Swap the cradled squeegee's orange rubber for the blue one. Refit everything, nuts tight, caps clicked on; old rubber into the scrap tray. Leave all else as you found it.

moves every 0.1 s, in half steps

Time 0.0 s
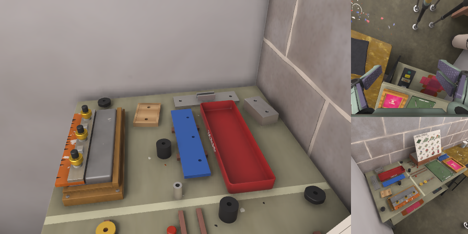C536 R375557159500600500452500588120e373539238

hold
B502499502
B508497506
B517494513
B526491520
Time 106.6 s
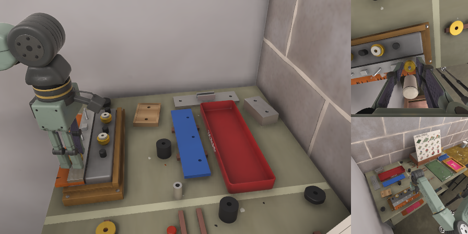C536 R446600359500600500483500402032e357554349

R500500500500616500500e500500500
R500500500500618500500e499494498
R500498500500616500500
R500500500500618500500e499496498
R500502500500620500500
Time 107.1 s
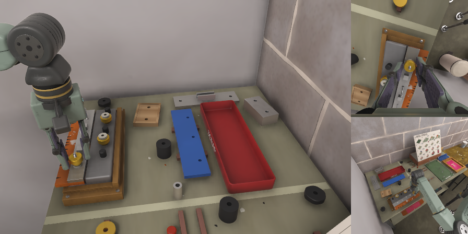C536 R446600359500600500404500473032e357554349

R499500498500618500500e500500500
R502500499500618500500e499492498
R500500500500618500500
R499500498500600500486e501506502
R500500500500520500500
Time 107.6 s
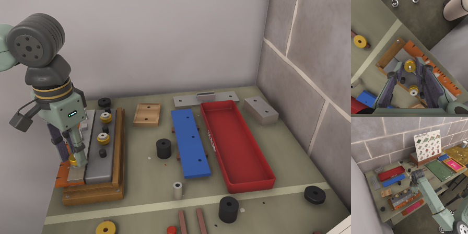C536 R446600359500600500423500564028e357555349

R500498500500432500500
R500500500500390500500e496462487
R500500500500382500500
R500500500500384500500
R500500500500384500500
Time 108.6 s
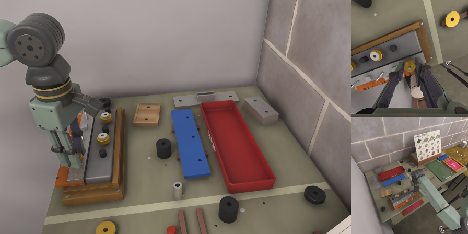C536 R446600359500600500488500401026e357544345

R500500500500380500500
R500500500500380500500e498502501
R500500500500382500500e496502499
R500500500500382500500e496506501
R499500498500382500500e497500499
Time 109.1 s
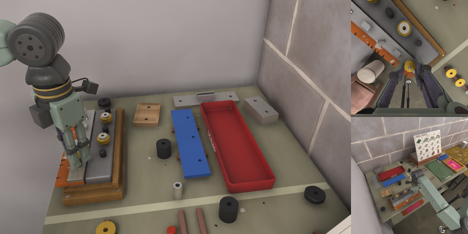C536 R445600359500600500585500447026e357544345

R499500498500382500500e499506503
R499500498500382500500e497498499
R500500500500380500500e500500500
R500500500500380500500e499498498
R500500500500382500500e498504501
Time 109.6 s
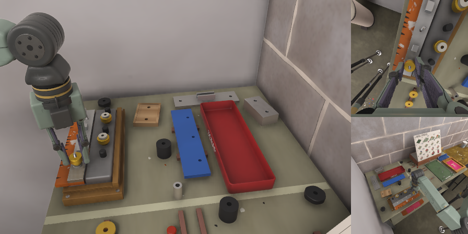C536 R445600359500600500585500553026e357544345

R500500500500382500500e500500500
R502500499500384500500
R500500500500388500500
R500500500500428500500
Re499496498
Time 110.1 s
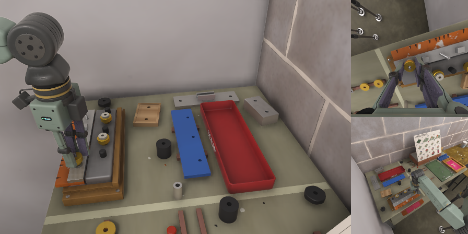C536 R445599359500600500515500599026e357539343

hold
hold
R500500500500550500510
R500500500500600500506
R500500500502616499500
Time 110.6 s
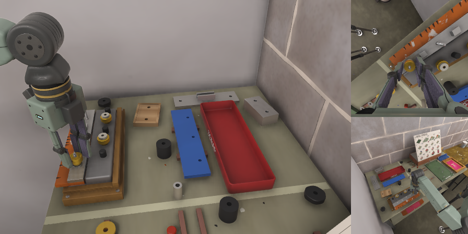C536 R445599359500600500559500581032e356543345

R500500500500616500500e501542516
R500500500500616500500
R500500500500616500500
R500500500500620500500
R501500502500618500500e506516506
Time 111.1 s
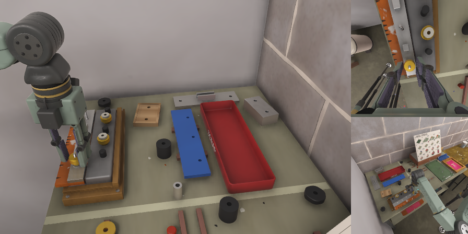C536 R445599359500600499598500483032e357553348

R501502502502618499500e500500500
R500500500502618499500
R500500500500618500500e502496499
R500500500500618500500
R500500500500616500500e500502500
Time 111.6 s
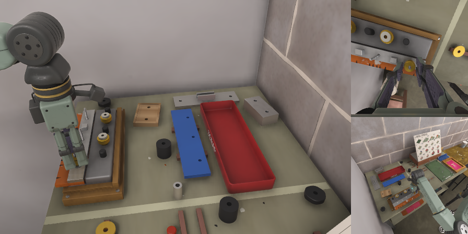C536 R446599359500600500527500404032e357554349

R500500500500618500500e499494498
R500500500500618500500
R500500500500618500500e497496499
R500502500500618500500
R500500500500616500500e503504501
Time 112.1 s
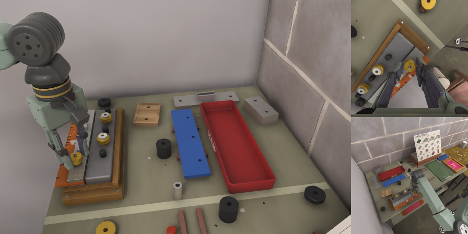C536 R445599359500600500433500425032e357554349

R502500499500620500500e499494498
R500498500502618499500
R499500498500616500500e497496499
R500502500500616500500e499494498
R500500500500616500500
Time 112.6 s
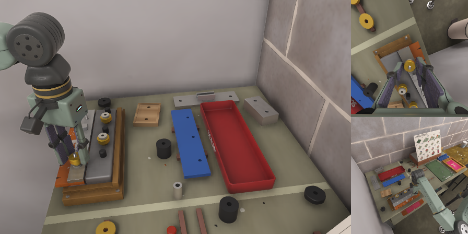C536 R446599359500600500404500528032e357553348

R499500498500600500486e499494498
R500500500500518500500
R500498500500432500500e497458486
R500500500500390500500
R500500500500380500500
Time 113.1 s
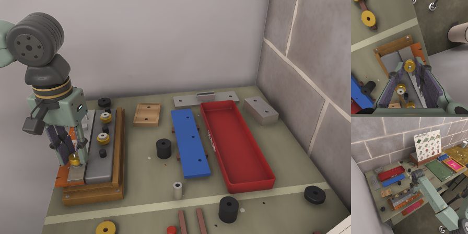C536 R446599359500600500401500512026e357547346

R500500500500380500500e501476491
R500500500500380500500e501492497
R500500500500384500500e501502502
R500500500500382500500e501504502
R498500501500382500500e501492497
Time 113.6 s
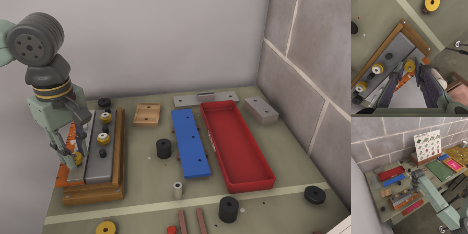C536 R446599359500600500438500422026e357544345

R498500501500382500500e500500500
R498500501500380500500e500500500
R500500500500380500500e501506502
R500500500500382500500
R499500498500382500500e498502501
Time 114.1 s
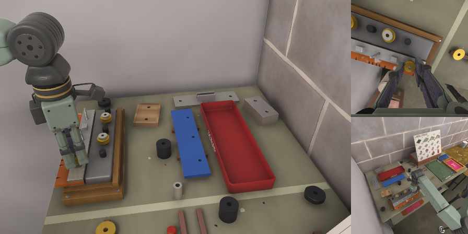C536 R445599359500600500543500410026e357543345

R499500498500382500500
R499500498500382500500e499506503
R499500498500380500500e498504501
R499500498500384500500e499508503
R499500498500380500500e500498500
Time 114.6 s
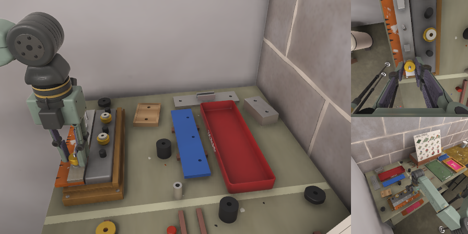C536 R445599359499600500599500510026e356544345

R502500499499382498500e500498500
R502500499499380498500e499498498
R502500499500382500500
R502500499500382500500e499492496
R502500499500390500500e498500501
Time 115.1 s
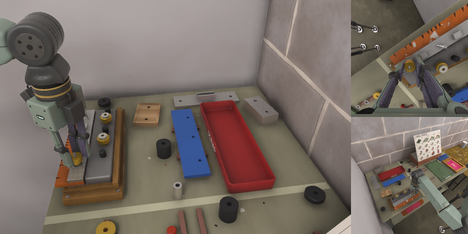C536 R445599359499600500544500590026e357542344

R502500499500432500500
R502500499500474500500
hold
hold
R500500500500550500510
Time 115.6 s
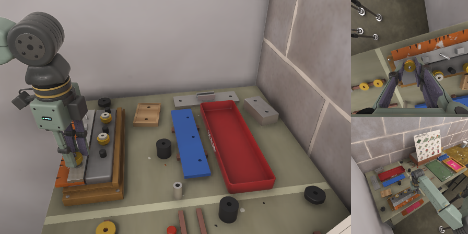C536 R445599359499600500515500599026e357541344

R500500500500600500506
R500500500500616500500e499546517
R500500500500618500500
R500500500500618500500
R498500501500620500500
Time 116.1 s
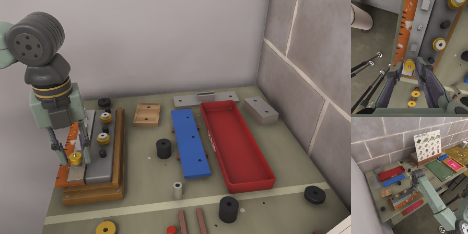C536 R445599359500600500596500526032e357551348

R499500503500616500500e502520506
R501500502500616500500e500502500
R500500500500618500500
R500500500500616500500e500498500
R500502500500620500500e500498500
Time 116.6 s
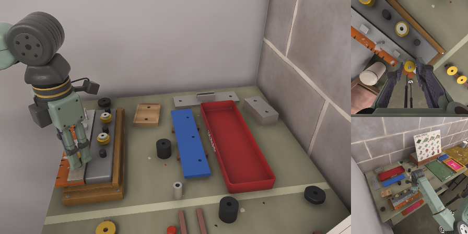C536 R445599359500600500566500425032e357554349

R500500500500618500500e503502501
R500500500500618500500e499494498
R501500502500618500500
R500500500500618500500e500500500
R502500499500618500500e499494498
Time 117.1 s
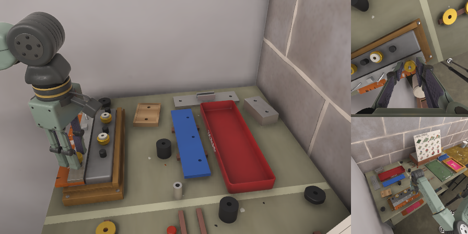C536 R446599359500600500461500408032e357554349

R500498500500616500500
R500500500500618500500e502496499
R502502499500618500500
R499500498500620500500e499494498
R500500500500618500500e499494498
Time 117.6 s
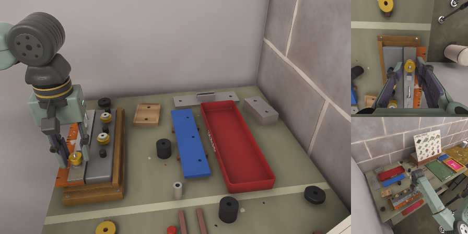C536 R446599359500600500400500495032e357554349

R500498500500616500500
R499500498500616500500e497498499
R500502500500602500486
R500500500500518500500e499486496
R500500500500430500500
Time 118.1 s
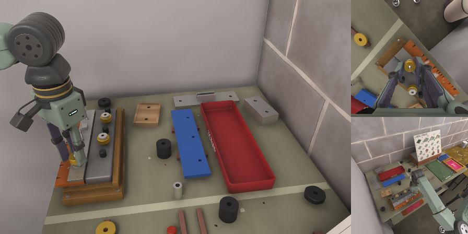C536 R446599359500600500415500552027e357553348

R500498500500388500500
R500498500500384500500
R500498500500380500500
R500498500500382500500e499480492
R500498500500380500500e499492496
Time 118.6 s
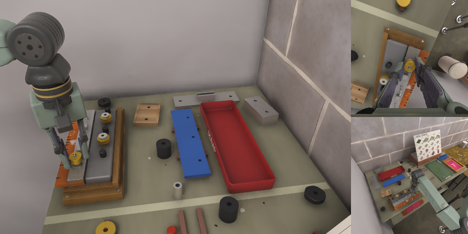C536 R446599359500600500415500447026e357545345

R500498500500382500500e499492496
R500498500500382500500e500498500
R500498500500382500500e500500500
R500498500500382500500e498504501
R500498500500382500500
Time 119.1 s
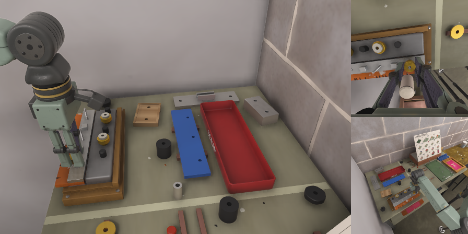C536 R445599359500600500511500401026e357544345

R500498500500384500500e500500500
R500498500500382500500e498500501
R500498500500382500500e499506503
R500500500500380500500e499496498
R500498500500382500500e496506501
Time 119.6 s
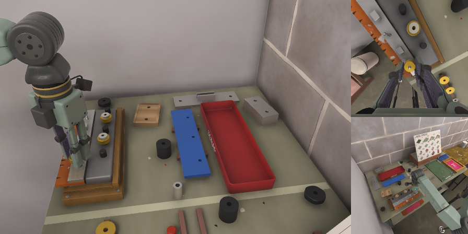C536 R445599359500600500594500467026e357543345

R499498498500384500500
R500498500500382500500e500500500
R500498500500382500500e500502500
R500498500500380500500e501506502
R500500500500382500500e500498500
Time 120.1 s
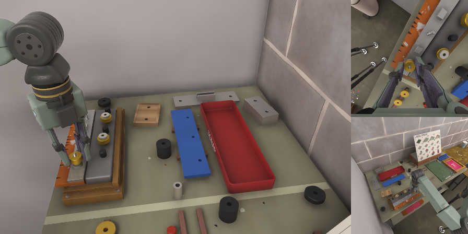C536 R445599359500600500571500571026e356544345

R500500500500384500500
R500500500500392500500
R500500500500430500500
hold
R500500500500496500500
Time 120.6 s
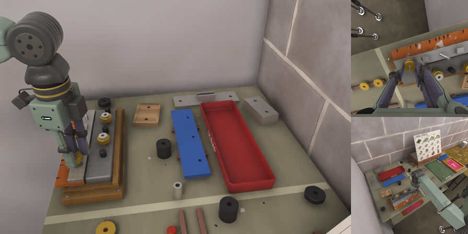C536 R446599359500600500515500599026e357538343

hold
hold
R500500500500548500510e499524511
R500500500500596500506
R500500500500612500500
R500500500500610500500
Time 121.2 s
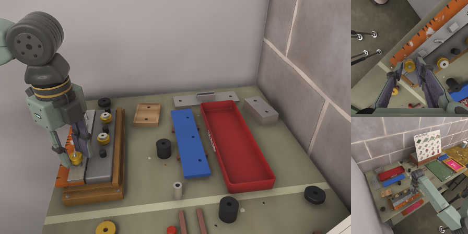C536 R445599359500600500565500576032e356544345

R500500500500612500500
R500500500500612500500e503540514
R500500500502612499500
R500500500500612500500
R500500500501614502500e503502501
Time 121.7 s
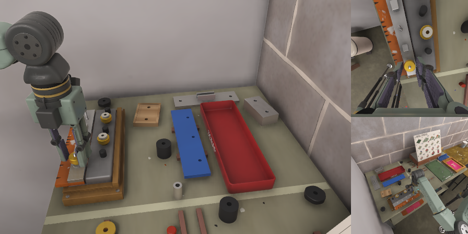C536 R445599359500600500598500480032e357554349

R500500500500612500500
R500500500500614500500e500500500
R501500502500612500500e499492498
R501500502500614500500
R500500500500612500500e499494498
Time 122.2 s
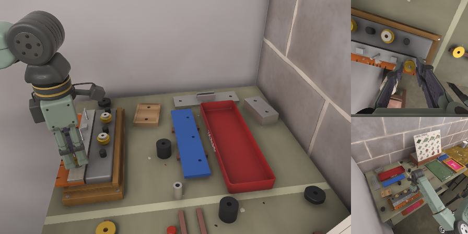C536 R445599359500600500529500404032e357554349

R500500500500612500500
R500500500500612500500e499510503
R500502500500614500500e499496498
R500500500500610500500
R499498498500614500500e500498500
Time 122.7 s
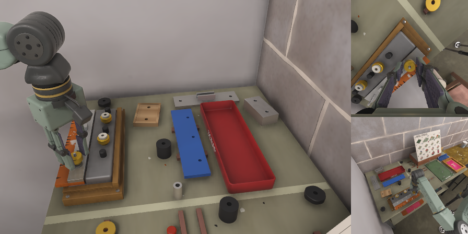C536 R445599359500600500431500428032e357554349

R502500499500614500500e499490498
R500500500500614500500
R500500500500610500500e500502500
R500500500500612500500e499494498
R499500498500612500500
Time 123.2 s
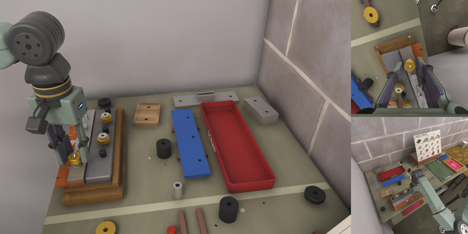C536 R446599359500600500404500527032e357553348

R499500498500610500500e499496498
R500502500500612500500
R500498500500614500500e506512504
R500500500500606500500
R500500500500566500500
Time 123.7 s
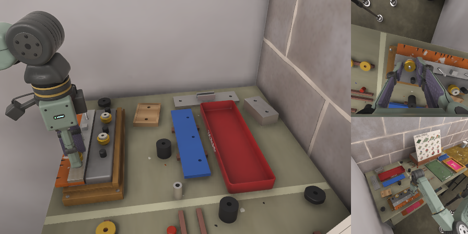C536 R446599359500600500474500596032e358556349

hold
hold
hold
R501500502500452500486
R501500502500406500500
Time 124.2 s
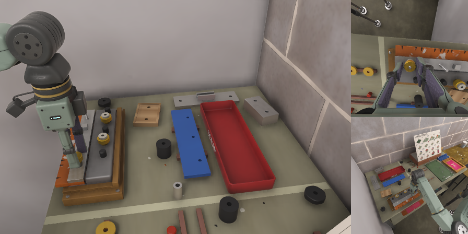C536 R446599359500600500470500595032e358556349

R500500500500390500500
R500500500500390500500
R500500500500388500500
R500500500500386500500
R500500500500386500500e497458484
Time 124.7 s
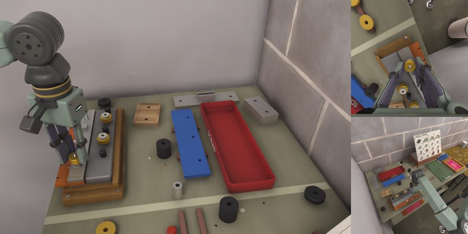C536 R446599359500600500402500520026e357548347

R500500500500390500500e500466487
R500500500500388500500e501492497
R500500500500388500500e501504502
R500500500500386500500e501506502
R500500500500388500500
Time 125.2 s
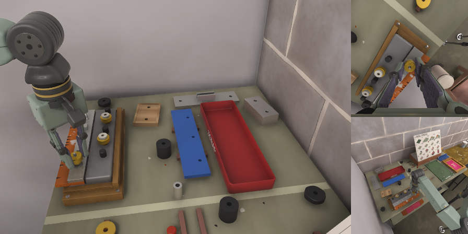C536 R446599359500600500427500431026e357544345

R500500500500388500500e501502502
R498500501500386500500
R500500500500386500500e501504502
R499500498500386500500e500502500
R499500498500388500500e500500500
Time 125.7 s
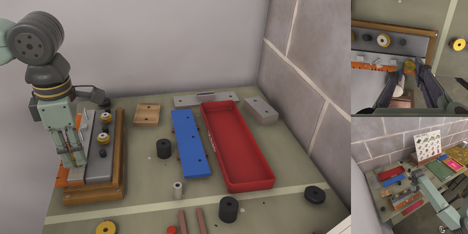C536 R445599359500600500535500406026e357544345

R499500498500388500500e498502501
R499500498500386500500e498504501
R499500498500386500500e498504501
R499500498500386500500e499496498
R499500498500388500500e498502501
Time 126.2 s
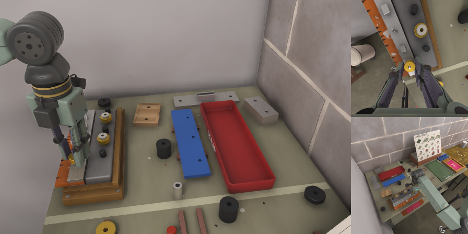C536 R445599359500600500597500475026e357544345

R499500498500388500500
R502500499500388500500e498502501
R500500500500388500500e501504502
R500500500500386500500
R500498500500388500500e499494498
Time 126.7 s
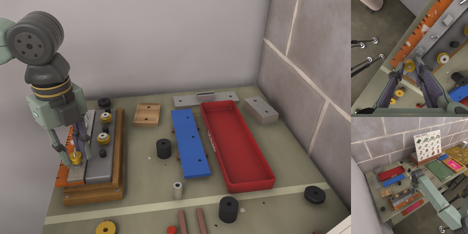C536 R445599359500600500569500572026e357541344

R502496499500396500500e498502501
R500496500500434500500
R500492500500476500500
R500490500
R500492500
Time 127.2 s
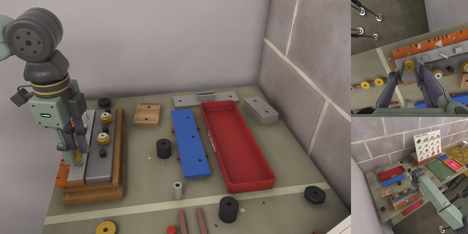C536 R445597359500600500515500599026e357541344

hold
R500498500
hold
hold
R500490500500518500490
R500480500500538500500
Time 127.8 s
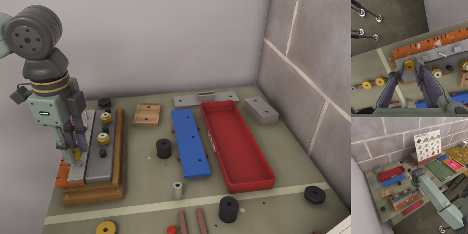C536 R445596359500600500520500598026e357540344

R500476500500570500500
R502478499500596500500
R506484498500608500500
R512488498500612500500e517538520
R520494495500612500500
